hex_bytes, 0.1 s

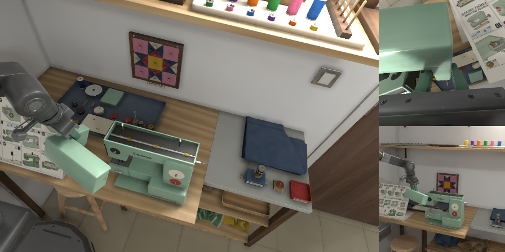R -301 627 456, 11 95 28, -84 -6 55, 33. Base. Camera 892, 9 77 63, 99 -12 0

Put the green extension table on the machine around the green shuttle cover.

871808900760792797FEF800800800
